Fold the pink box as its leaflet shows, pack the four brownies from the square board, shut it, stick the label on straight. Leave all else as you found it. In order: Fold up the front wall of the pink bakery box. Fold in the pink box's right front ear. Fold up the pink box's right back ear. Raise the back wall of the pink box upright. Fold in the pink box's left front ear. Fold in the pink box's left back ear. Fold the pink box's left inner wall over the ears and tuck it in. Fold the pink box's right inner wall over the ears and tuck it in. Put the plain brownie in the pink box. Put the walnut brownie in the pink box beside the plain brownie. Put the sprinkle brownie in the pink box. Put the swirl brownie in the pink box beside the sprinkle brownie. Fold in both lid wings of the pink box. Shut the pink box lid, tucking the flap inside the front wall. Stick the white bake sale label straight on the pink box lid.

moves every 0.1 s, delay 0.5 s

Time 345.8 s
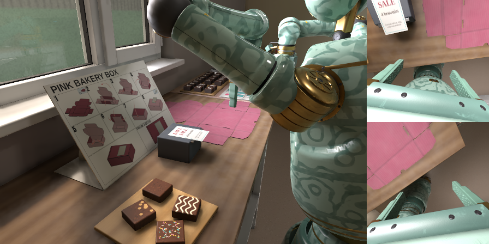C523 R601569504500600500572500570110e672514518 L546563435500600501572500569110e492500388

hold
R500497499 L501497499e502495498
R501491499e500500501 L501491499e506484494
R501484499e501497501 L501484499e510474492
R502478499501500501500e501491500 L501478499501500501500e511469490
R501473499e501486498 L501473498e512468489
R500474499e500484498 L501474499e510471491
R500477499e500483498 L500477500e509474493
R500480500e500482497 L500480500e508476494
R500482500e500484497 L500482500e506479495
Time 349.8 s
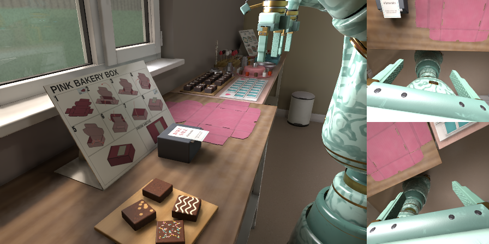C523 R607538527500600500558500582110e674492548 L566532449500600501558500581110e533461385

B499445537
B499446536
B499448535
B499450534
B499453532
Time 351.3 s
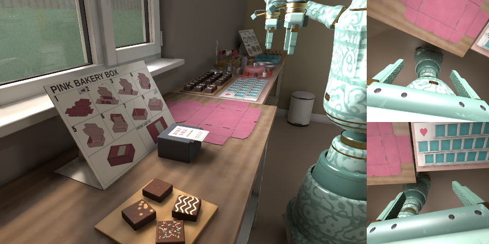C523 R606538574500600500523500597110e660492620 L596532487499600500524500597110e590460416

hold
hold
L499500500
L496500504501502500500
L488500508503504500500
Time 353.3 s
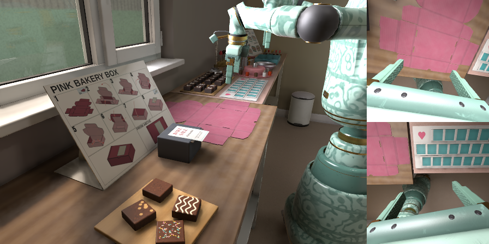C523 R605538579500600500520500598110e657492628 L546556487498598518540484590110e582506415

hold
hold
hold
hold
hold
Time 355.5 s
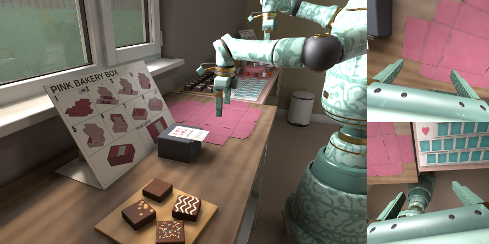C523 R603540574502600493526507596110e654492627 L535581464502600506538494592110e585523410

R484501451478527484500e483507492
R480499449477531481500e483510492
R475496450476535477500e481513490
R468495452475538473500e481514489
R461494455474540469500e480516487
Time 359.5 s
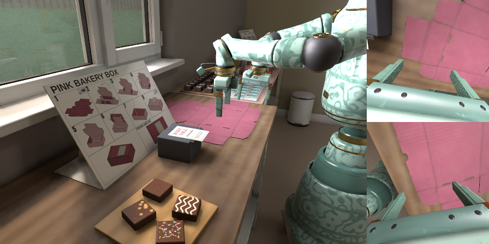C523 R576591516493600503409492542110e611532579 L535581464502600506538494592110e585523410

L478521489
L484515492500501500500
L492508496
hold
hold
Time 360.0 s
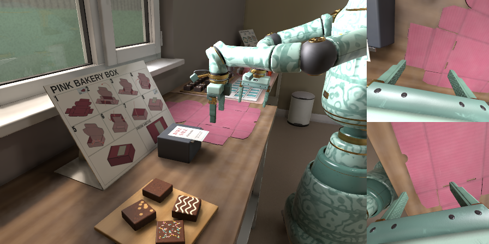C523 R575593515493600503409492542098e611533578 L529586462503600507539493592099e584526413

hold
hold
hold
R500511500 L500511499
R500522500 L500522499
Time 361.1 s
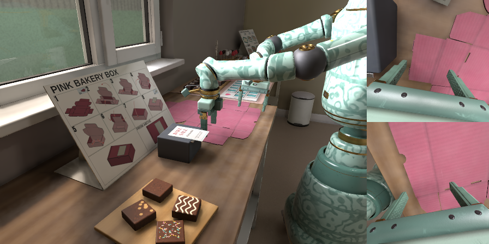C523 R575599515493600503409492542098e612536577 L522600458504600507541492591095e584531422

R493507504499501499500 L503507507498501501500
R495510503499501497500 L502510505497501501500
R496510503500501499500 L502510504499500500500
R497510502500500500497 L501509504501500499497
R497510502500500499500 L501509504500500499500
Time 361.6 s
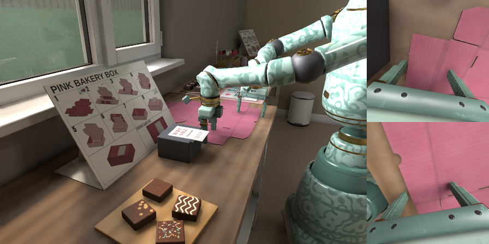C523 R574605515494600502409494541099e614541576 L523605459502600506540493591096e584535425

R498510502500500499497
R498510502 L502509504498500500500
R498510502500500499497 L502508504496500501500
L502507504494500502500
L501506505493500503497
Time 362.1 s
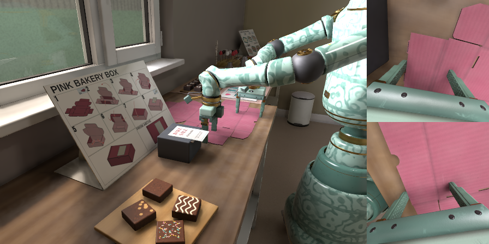C523 R573606516497600501409497541095e614541575 L523606460500600502541498591095e584535426

L502504505490500504500
L502502506486500505500
L502501506484500506497
L503501507485500506497
L503501508485500506497
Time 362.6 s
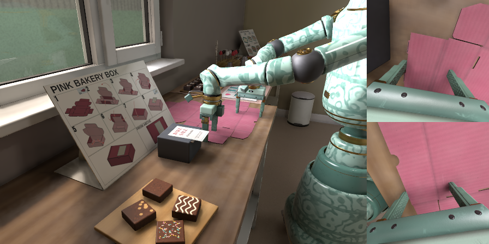C523 R573606516497600501409497541095e614541575 L523605460498600497541504591095e584534426

L503502509485500506497
L504503509486500505497
L504503509486500505497
L504504510486500505497
L504504510488501504497
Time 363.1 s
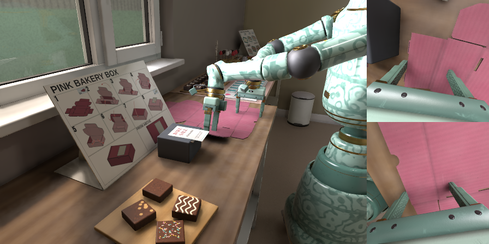C523 R573606516497600501409497541095e614541575 L523602460488596475539528588093e583532429

L502502506493501502497e500499511
L501500502498501500507
L500501500
L501502502502501498500
L503493503502502498500
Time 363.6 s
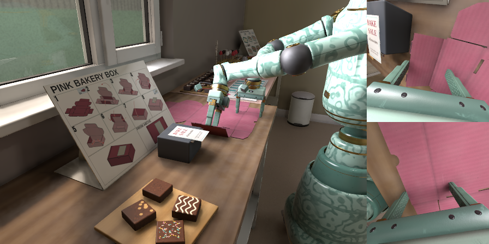C523 R573606516497600501409497541095e613541575 L525598463476581447532558575084e582532439

L506485503503504497497
L512485502506513494500
L521490502509522490497
R498509502499500497500 L526494503511526489500
R498508502498500495500 L527496504512527488497
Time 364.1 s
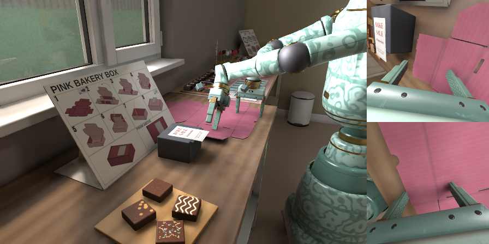C523 R573606516497600501409497541095e613541575 L525597464474579444532561572091e582531441

R499507502497500493497 L527497505512527488500
R499506502496500492500 L526497507512527489497
R499506502496500491497 L526499509510528492500
R499505502496500490500 L526501512508528497497
R499506502497500492497 L525502515507528504500
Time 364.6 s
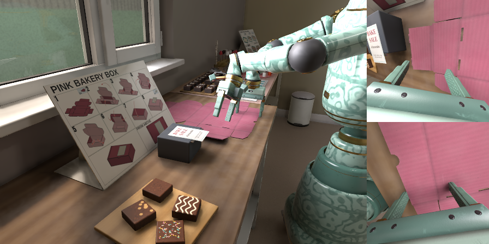C523 R573606516498600500409498541094e613541575 L536590465470589466563545563081e582527423

L525504517506528509497
R501509502499500497497 L525505519505528512500
L524506521505527513497
R501508502 L523506522505527513500
L523506522505527513497e512509489
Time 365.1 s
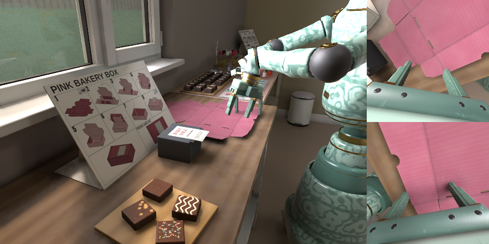C523 R573604516508600495409509541093e613540574 L550589470472596498592528527075e589528405

L520505519505523511500
L515504514504518509497
L508503508502510505500
L502501503501503501497
L499501501
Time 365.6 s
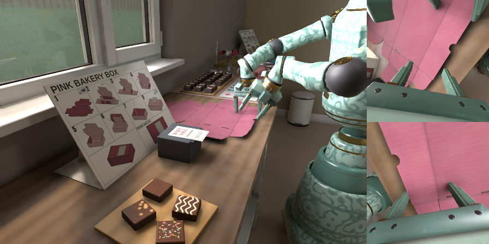C523 R572604516508600495409509541093e613540574 L564591481456586526585549482066e596535396

L498501500500500500497
hold
L499500500500500499497
hold
L499501500500500500497
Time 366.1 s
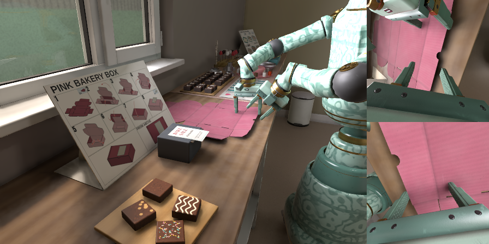C523 R572604516508600495409509541093e613540574 L570592486454580540574559467060e600538393

hold
L499501500500500500497
L499500501
L499500501500500500497
hold
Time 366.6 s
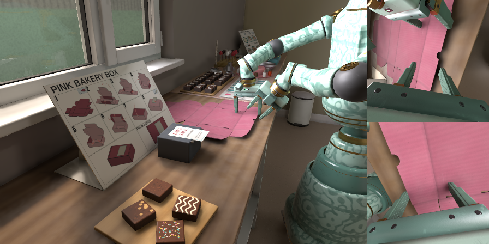C523 R572604516508600495409509541093e613540574 L570592486455580540574558466051e600537393

hold
hold
hold
hold
hold
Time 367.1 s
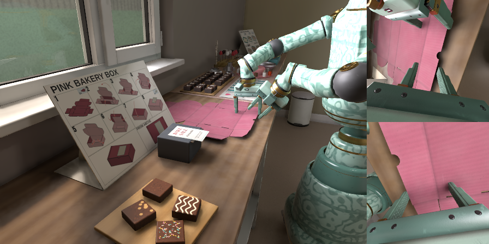C523 R572604516508600495409509541093e613540574 L570593486454580540574559466045e600538393

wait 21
R501508502499500496488 L498510500
L497520500
L497521500
L497518500
L495511502
L492505503
R500507501498500496500 L490501504
R500505501497500493500 L490501505
R500503501496500490500 L491500506
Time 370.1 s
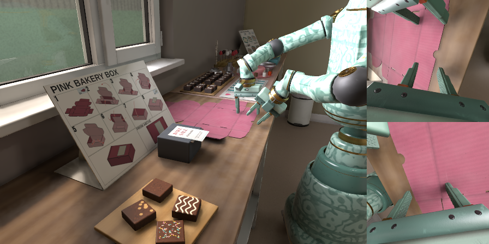C523 R573604516509599495409510541080e613540574 L569600486455580540574559466045e601541394

R499502502494500487500 L491499506500499499500
R498500503493500484500 L491495506498499495500
R497499503493500483500 L491490505495500490497
R498502502495500489500 L492490503494500488500
R499504502498500495508 L493493503495500488496
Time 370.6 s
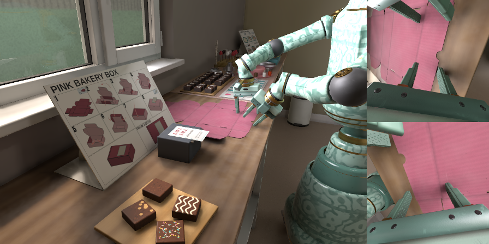C523 R572604516514599493410515541080e613540574 L565601487455580540574559466045e600541396

R501505501 L492494504495500487500
R502506501 L490495504494500486492
L489497506493500486500
L489499506493500486493
L491502505494500486500
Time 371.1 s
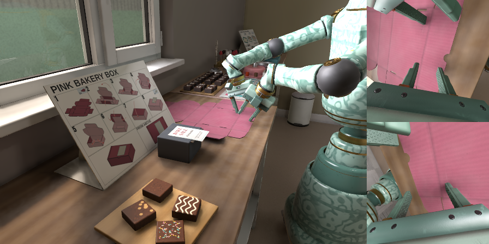C523 R571601517534593484415537538079e611539567 L562598490465587534580547464042e594537401

L493505504494500486494
L497507504494500487500
R501505502500500499500 L500509503495500489500
R501498502501501503500 L500507501497500494500
R500488502502501508500 L500503500499500498482
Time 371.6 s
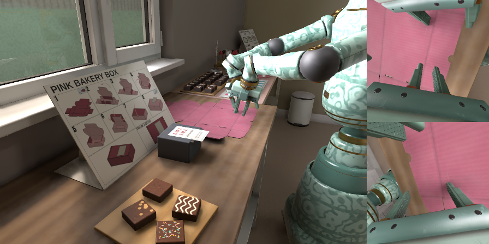C523 R572601516534593484415537538086e610538567 L556596492491597523590518460024e586530412

R501473500503500514500 L502499499
R501463499505500517500 L505499498
R502467500504501516500
R502477501503500512485 L503500499
R507488506501498507500 L510498500500498500500
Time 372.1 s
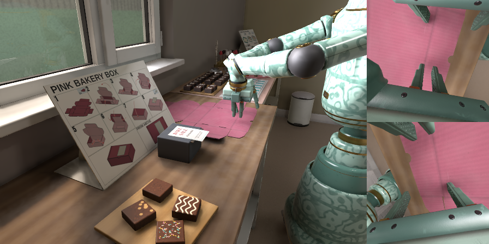C523 R571600517530594485414533539087e611538569 L555600494509598515591498459004e583530423

R514496511499496503465 L519496499500495500500
R522499519497493503500 L529497499500493500500e502495487
R527499524496491504471 L536499500500492500500e502495487
R530500526496491504500 L539499500500491500500
R530500525496491503485 L538500499500491499500
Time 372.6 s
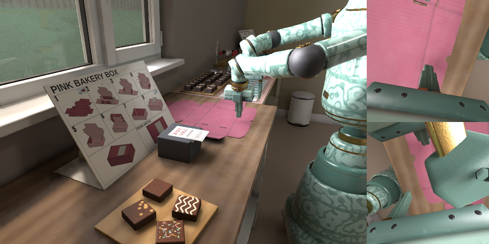C523 R572585517503600492409506541072e611530581 L557599493509599515591498460000e583530422

R525500521497492502500 L533502499500492499500
R518500515498494502500 L525503499500494499500
R510500508499497501500 L514502499
L505500500
L500500500500500500500
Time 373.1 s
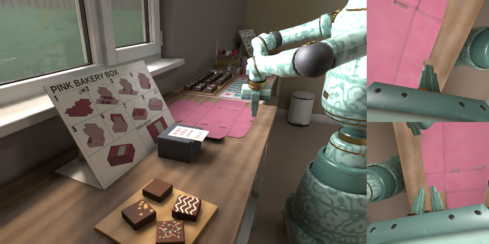C523 R586584529497599486404501527000e620532598 L574598493506599516596499473000e584528415

L500500500
hold
R499501499500500500518 L499499500500500501510
R493504494502502500500 L494497498502502506509
R486508488504504500534 L488495496504505513520
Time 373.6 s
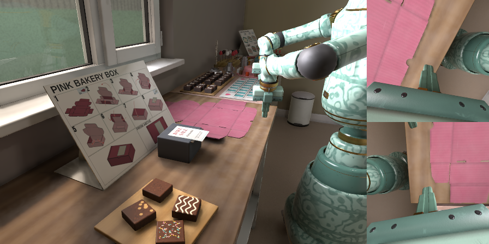C523 R592584534496598483402499520000e629533607 L583599493505598517598498480000e585529413

R479513481506507501500 L481494494506507519500
R473516476507509501533 L476492494508508523515
R471517474508509501500 L475491493508508526500
R472516475508509502520 L476490493508508526508
R477513479507507502500 L480492495507507521500
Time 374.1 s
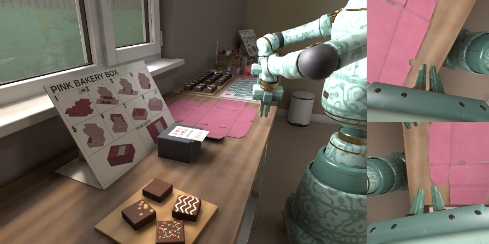C523 R590586532496599485403499522032e627534605 L581598492499598519598505478009e586529412

R483510485505505501500 L485494496505506516500
R491505492502503501500 L491496498503503509500
hold
R500500500 L500500500500500501500
hold
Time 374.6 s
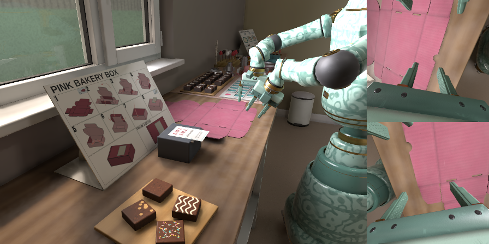C523 R577594521494600498407495536099e615535586 L569594489465588533584545469045e592531400

hold
hold
hold
R500509500
R500518500
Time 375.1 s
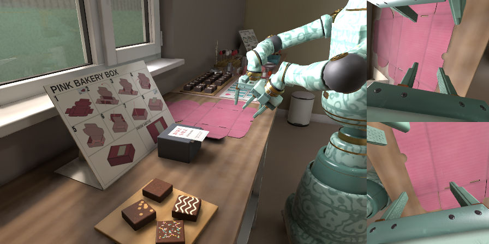C523 R572597517493600503409492540099e612536578 L565593488454580539574559467045e595533396

R500519500
R499515500
R498510501 L501499500
R497506502
R495503502
R493503503
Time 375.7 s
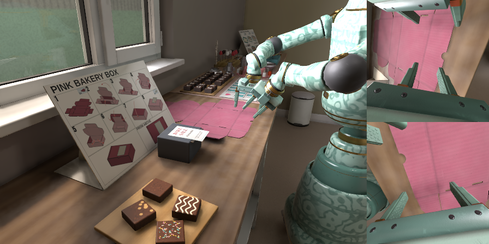C523 R572600517493600503409492540099e613538577 L565593488454580539574559467045e595533396

R494506503500501498500
R497510502499501497500
R497509502499501499500
R499509501500501499497
hold
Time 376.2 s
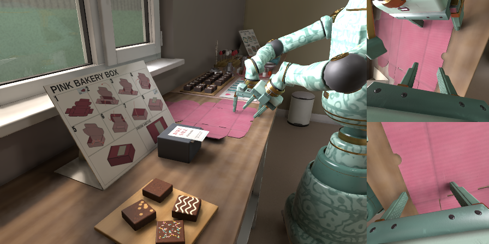C523 R571605517493600502409493540099e613541576 L565592488454580539574559467045e595533396

hold
R499509502499501497500
R499508502498501495500
R499506501497500493497
R499505501496500491500
